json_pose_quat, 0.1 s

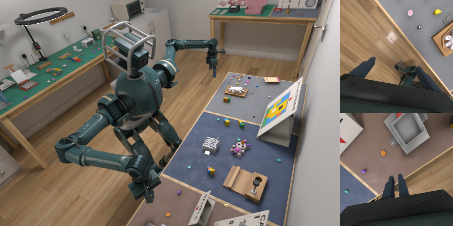R 465 -395 88, 0 -1 -100, -25 -97 0, 12. L 166 568 88, 0 0 -100, 71 -71 0, 110. Base. Camera 866 -586 859, -56 53 -64, 76 64 -13
{"right": {"position": [0.465, -0.395, 0.088], "rotation": [0.003, 0.992, -0.127, 0.003], "gripper": 0.012}, "left": {"position": [0.166, 0.568, 0.088], "rotation": [0.000, -0.924, -0.382, -0.002], "gripper": 0.110}, "base": [0.000, 0.000, 0.000]}

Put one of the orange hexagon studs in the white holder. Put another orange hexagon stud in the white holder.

{"right": {"position": [0.465, -0.395, 0.087]}, "base": [0.035, 0.030, -0.024]}
